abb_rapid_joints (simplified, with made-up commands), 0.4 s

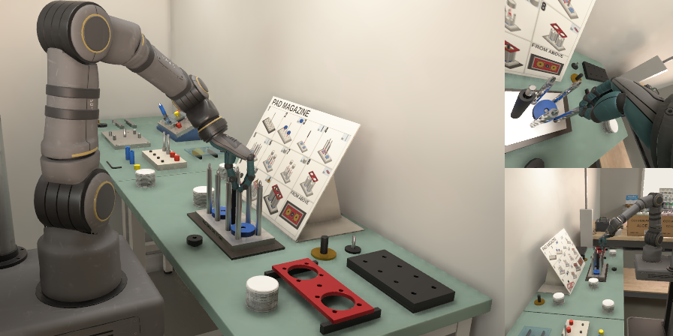R joints -49 -3 -17 123 -44 60 101, 401 96 994, 0 0 -100, 70 -71 0, 0, tips 12 34 104, 20 46 105, 6 47 106. Torso joints 525. Base. Camera -48 -817 1340, 45 85 -29, 89 -46 3
MoveAbsJ [-49.1,-3.2,-16.5,123.4,-44.4,59.7,101.2], v10, fine, tool0;
g_MoveTo 0.0;
Set_thumb [12.3,33.5,104.4];
Set_index [20.2,45.6,104.8];
Set_middle [5.8,46.5,105.8];
Set_torso [525.3];
Set_base [0.0,0.0,0.0];

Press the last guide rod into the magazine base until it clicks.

MoveAbsJ [-49.0,-3.6,-16.4,122.8,-44.0,60.5,100.4], v10, fine, tool0;
Set_thumb [13.5,45.2,100.3];
Set_index [18.9,42.1,104.0];
Set_middle [5.1,40.8,103.0];
Set_base [0.1,-0.1,0.0];
